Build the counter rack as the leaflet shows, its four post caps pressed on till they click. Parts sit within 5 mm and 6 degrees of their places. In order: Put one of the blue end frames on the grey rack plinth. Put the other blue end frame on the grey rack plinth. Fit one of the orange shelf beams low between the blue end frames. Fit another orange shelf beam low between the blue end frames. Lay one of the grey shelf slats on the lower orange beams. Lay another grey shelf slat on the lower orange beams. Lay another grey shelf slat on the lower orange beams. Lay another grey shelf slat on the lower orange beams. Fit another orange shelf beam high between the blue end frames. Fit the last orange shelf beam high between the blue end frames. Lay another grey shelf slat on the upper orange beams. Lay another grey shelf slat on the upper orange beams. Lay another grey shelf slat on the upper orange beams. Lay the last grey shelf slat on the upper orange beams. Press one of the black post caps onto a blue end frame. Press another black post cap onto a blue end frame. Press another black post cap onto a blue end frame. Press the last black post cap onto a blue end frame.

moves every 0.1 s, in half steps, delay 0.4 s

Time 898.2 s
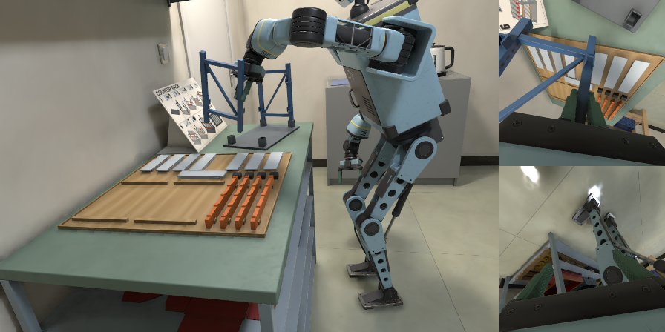C521 R622706684484584448576477439110e652588697 L488550556461581456588520458018e541495511

L516544513489502496500e492510538
L503534500496502498500e493514514
L500512500
hold
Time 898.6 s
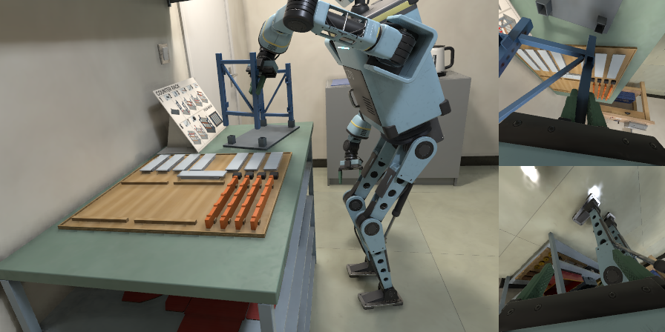C521 R622706684483584448576477439110e652588697 L501551568464572440587503450018e541484532

hold
L502504499504498502500
L500510497
L502514499503500500500
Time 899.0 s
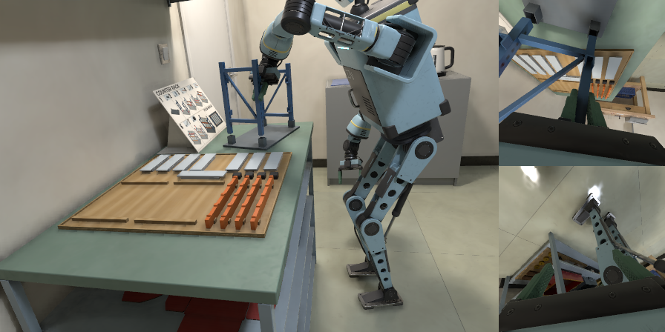C521 R622706684484584448576477439110e652588697 L501555568464571439586500449018e540486534

L501514502
L500514503
L500512503
L500506500
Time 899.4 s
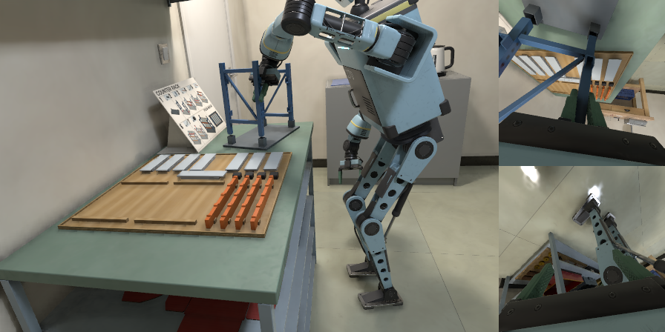C521 R622706684484584448576477439110e652588697 L501557568465572440587501450018e540488533

L501502502
hold
hold
hold
